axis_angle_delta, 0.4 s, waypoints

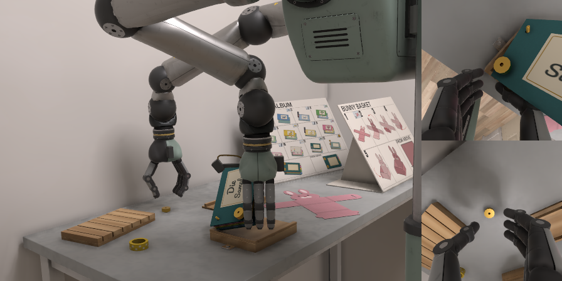R 622 -48 62, -1 0 -100, -46 -89 0, 44, tips 0 -32 145, 23 30 147, 0 30 146, -23 30 146. L 250 44 72, 0 -1 -100, 56 -83 1, 21, tips 0 15 142, 23 -23 146, 0 -23 146, -23 -23 147. Base. Camera -289 830 376, 64 -76 -14, -77 -64 -4

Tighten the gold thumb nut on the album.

right position: 0.2 0.0 -0.2; rotation: 0.04 1.00 0.02 0.2; gripper: 4.4; thumb: 0.0 0.0 0.0; index: 0.0 0.0 0.0; middle: 0.0 0.0 0.1; ring: 0.0 0.0 0.1
left position: 2.0 0.4 -0.7; rotation: 0.29 0.02 0.96 2.8; gripper: 5.6; thumb: 0.0 3.5 0.6; index: 0.0 0.0 0.0; middle: 0.0 0.0 0.0; ring: 0.0 0.0 0.0
base: 0.0 0.0 0.0
